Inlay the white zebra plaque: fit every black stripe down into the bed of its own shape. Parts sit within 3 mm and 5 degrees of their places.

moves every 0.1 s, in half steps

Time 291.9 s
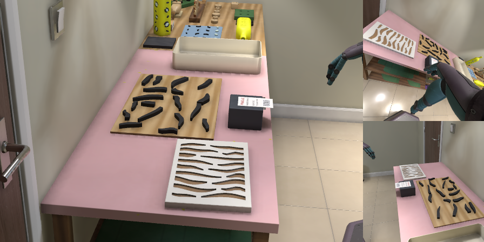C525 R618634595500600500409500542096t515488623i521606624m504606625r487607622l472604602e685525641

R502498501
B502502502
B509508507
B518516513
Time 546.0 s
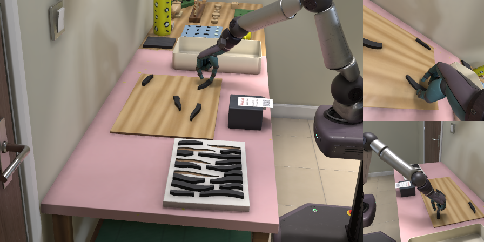C525 R527683736500600500409500542013t515527625i515567626m506544574r490541566l478539559e606590670

R501516498
R501522498
R502522500
R502518500
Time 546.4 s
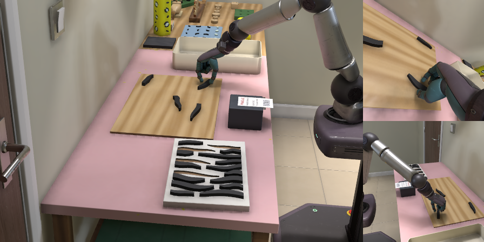C525 R527686736500600500409500542013t515527625i515567626m506544574r490541566l478539559e605590671

R502514501t500506500i500494500
hold
R502504501t500506500i500494500
R502502500t500506500i501494500
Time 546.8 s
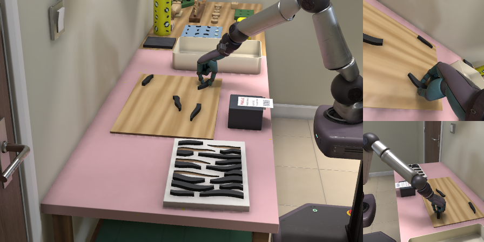C525 R527687736500600500409500542005t515533625i515561626m506544574r490541566l478539559e605590671

Rt500503499i500496499
Rt501507497i501492497m500500498r500500498l501500499
Rt501509496i502491496m500500497r500500497l501500497
Rt501509497
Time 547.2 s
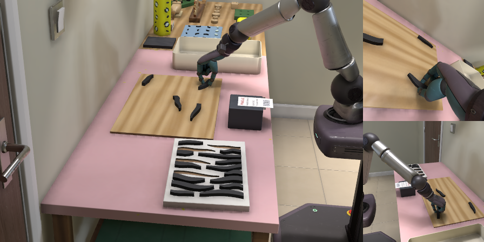C525 R527687736500600500409500542003t515533624i516560625m506544572r490541563l479539557e605591671

Rt501510498i501491498m500500497r500500497l501500497
R502496500m500500497r500500497
R502482500m500500497l501501498
R501466496500498500500t501510497m500500497r500500497l500500498
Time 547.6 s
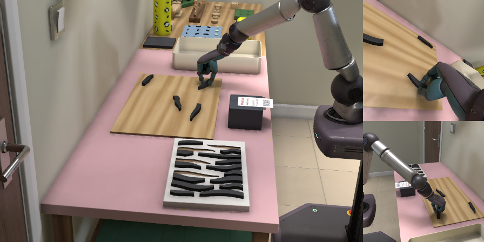C525 R527686736500600500409500542003t515534625i515560626m506544568r490540560l479540555e605590671

R497454472500490500500
R494454442500478500500m500500497r500501497l500500498
R489462406500466500500
R487470382500456500500m500500497l500501498
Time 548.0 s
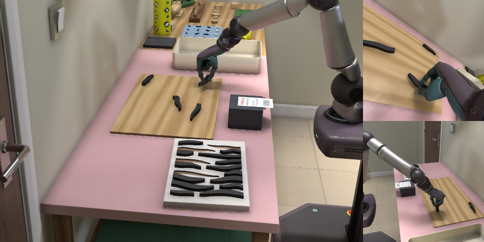C525 R526680727500600500405500531003t515534624i515560626m506545565r490541557l479540552e610588669

R485478366500452500500
R483482360500448500500m500501498r500501499l500501499e545486489
R483486358500448500500e536490489
R485488357500448500500e526492489
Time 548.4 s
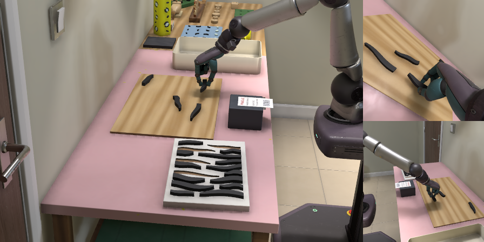C525 R523677705500600500400500504004t515534624i515560626m506545563r490542557l478541551e618585668

R485492357498448500500i502490497r499501499l500501500e521494493
R485492357498448500500
R485494357498448500500
R483494358500448500500
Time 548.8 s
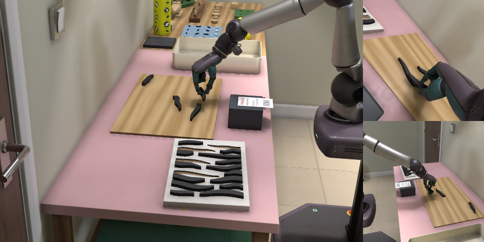C525 R521676683500600500403500477004t515534624i516560626m506546563r490543556l478542551e621585666

R483494358500448500500
R483494358498446500500
R483496358498446500500
R485496357498448500500e471512476
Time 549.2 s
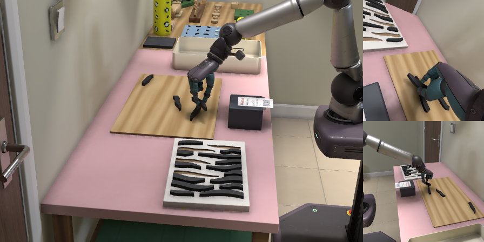C525 R518676661500600500413500450004t515534624i516560626m506546563r490543556l478542551e619585665

R485498357498448500500
R485498357498448500500
R483500358498448500500t502509497
R483500358498448500500
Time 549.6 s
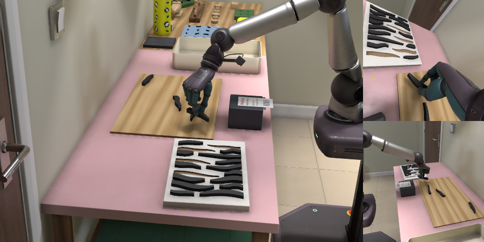C525 R515676639500600500430500428004t515534624i516560626m506546563r490543556l478542551e614588661

R485502357500448500500
R485502357500448500500e447536460
R485504357498448500500e443542455
R483506358498448500500
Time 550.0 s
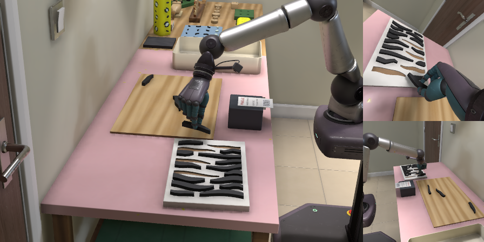C525 R513677616501600500453500412004t516534624i516560626m506546563r490543556l478542551e605593655

R483508358498448500500
R484510362498448500500
R486512371498452500500
R488514386498458500500
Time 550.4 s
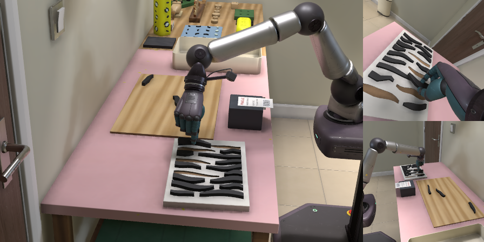C525 R510678595501600500478500402004t516534624i516560626m506546563r490543556l478542551e595602648

R490518412498466500500
R494520436498476500500
R497514464
hold
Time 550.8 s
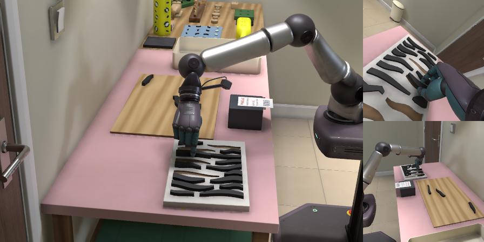C525 R509681585501600500491500400004t516534624i516560626m506546563r490543556l478542551e589609643

hold
R502500500
hold
R502498501500500502500
R502498501
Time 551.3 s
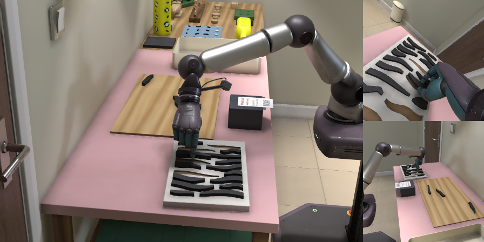C525 R509682585500600500491500400004t516534624i516560626m506546563r490543556l478542551e588610643

hold
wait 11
R501504504498500500500
R501510504496502499500t502508498i501490496
R501514504
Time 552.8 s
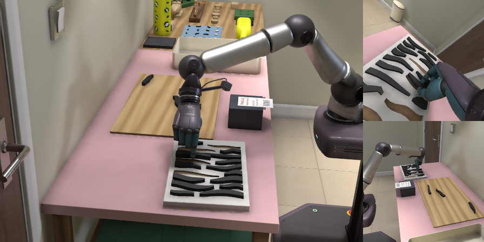C525 R509682585500600499491499400004t516534624i516560626m506546563r490543556l478542551e588610643

R501514504
R502512501
R502510501
R502512501e499506490
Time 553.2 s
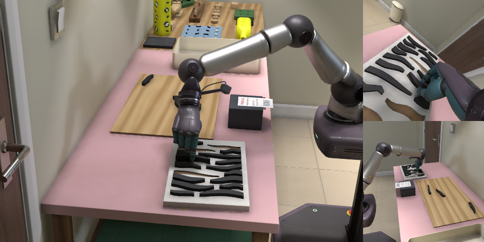C525 R509685585501600498491498400004t517533625i516559625m506546563r490543556l478542551e588610644

R502514501
R502512501
Rt499509498
hold
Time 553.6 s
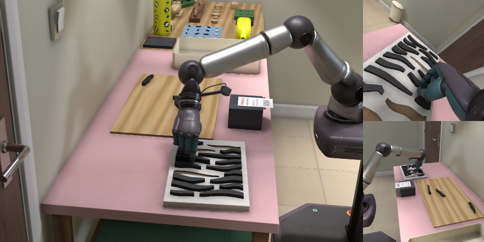C525 R509686585500600498490498400004t517533625i516559625m506546563r490543556l478542551e588611642

hold
R503502503500492500500
R503496503500486500500
R503496503500486500500
hold
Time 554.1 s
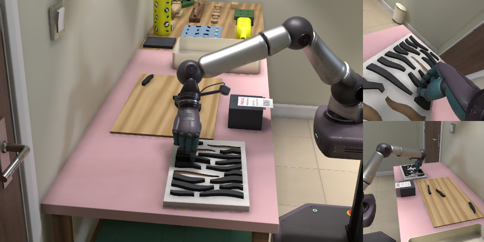C525 R509686585501600498495498400004t516532625i516559625m506546563r490543556l478542551e587612643

R502502501
R502506501500500500500
hold
hold
hold
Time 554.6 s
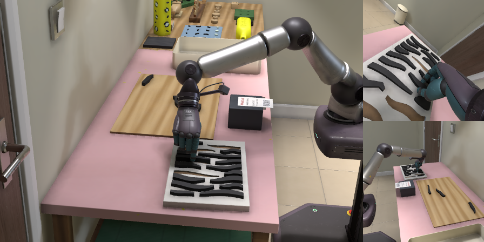C525 R509686585501600498496498400004t516533625i516559625m506546563r490543556l478542551e586612643

R500500502500504500500
R500496502500508500500
hold
hold
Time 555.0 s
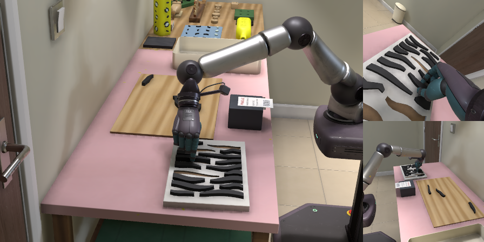C525 R509686585501600498493498400004t516532625i516559625m506546563r490543556l478542551e587611643

R500500502
R500506502
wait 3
R502502501t500508498i501494499
R502498501t500503499i500498499
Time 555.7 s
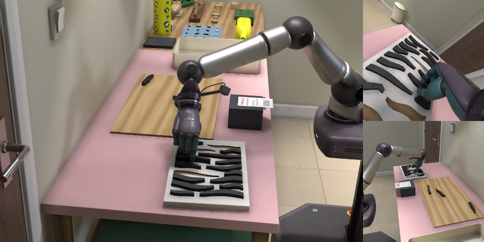C525 R509686585501600498493498400005t516533625i516559625m506546563r490543556l478542551e587611643

R502496501t500499500i500501500
Rt500496500i500503500
R502488501t500495500i500504500
R502482501
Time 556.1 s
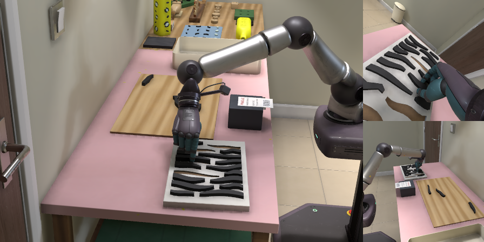C525 R509685585501600498493498400009t516529625i516562625m506546563r490543556l478542551e587611643

R502474501m500499503r500499502l500499502
R500472502t499496500i499505500r500499504l501498503
R500478502502512501500t499495499i499506500m500499507l501498505
R499486502504530501500m500500505r500499506l500500504
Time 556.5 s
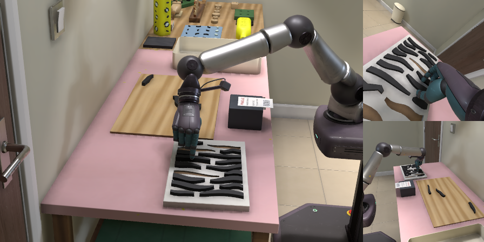C525 R509682585501600498492498400016t515525625i515568625m506544567r490542560l478540554e588610643

R500492500504562501500t500498500i500503500m500501504l500500502
R500496500502592500500m500500502r500499504l500500502
R502498501500612500500m500500502r500500502e596458447
R503498503500624500500m500500502r500500502l501500502
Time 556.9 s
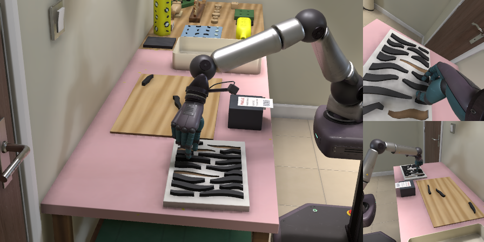C525 R509682585501600500454501411020t515523625i515571625m506544571r490540565l478540557e598604639

R503498503500628502500m500500502
R500496502500628502500
R500494502501628504500m500500501l500499501e600560363
R500492500501626504500m500499501
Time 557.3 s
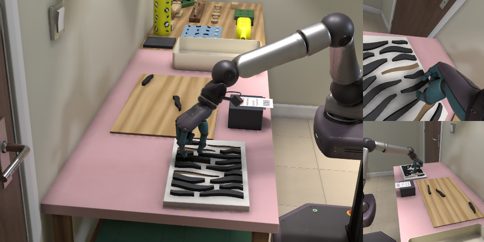C525 R509682585502600500408502460020t515523625i515571625m506544573r490541566l479539559e613605624

R501490498501608506500
R501490498501586506500
R502500500501556504500
R502510500
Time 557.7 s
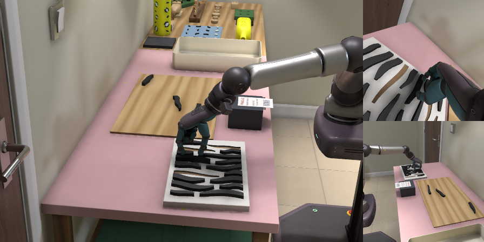C525 R509682585500600499400500509019t515523625i515571625m506543574r490541566l478539559e621618609

R502520501
R502524501
R502530501
R502536500
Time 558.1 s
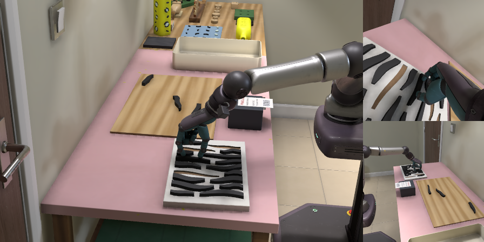C525 R508683585499600499401499515019t515522625i515570625m506543574r490541566l478539559e621620607

Rt500501500
R502534501
Rt500502500
hold
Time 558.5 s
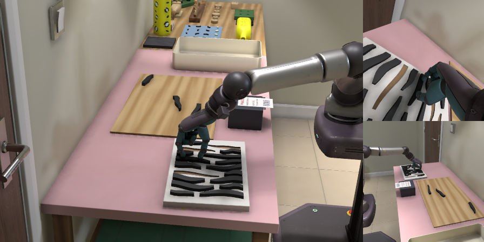C525 R508684585499600499401500515019t515522624i515571625m506543574r490541566l478539559e621620607

Rm500500499r500500499l501501499
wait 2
R502516501t500501500
R503500505t501500500i500501500
R502478522502498500500t500498500i500502500m500500501r500500501l500499501
R499460546502496500500i500503500e506472517
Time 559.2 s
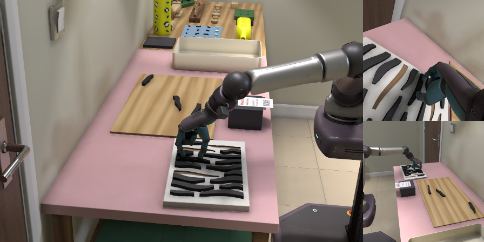C525 R508684585500600499401500515020t515522624i515571625m506543573r490541565l479539559e621620607

R496450582500494500500t500498500
R494456613500492500500
R492472632500490500500
R491482643500488500500t500501500
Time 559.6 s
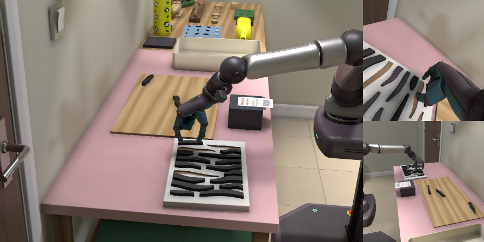C525 R507677600500600500401500511023t515520624i515574625m506543574r490540566l479539559e621611614

R491488645500488500500t500500501
R492490647500488502500t500501500i500501500e482444575
R492494647500488502500t500505499i500496500r500500499
R492496647500490502500t500503500r500499500
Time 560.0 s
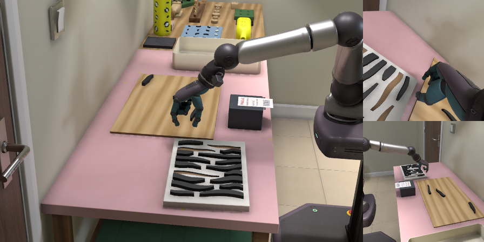C525 R505676622500600500400500505021t515522624i515573625m506543574r490540566l479539559e618602625

R492496647500490500500t500499500i500499500
R492498647500490500500t500504500i500497500r500500499
R492500647500488500500t500502500r500501500
R492502647500488500500t500503500e465474583
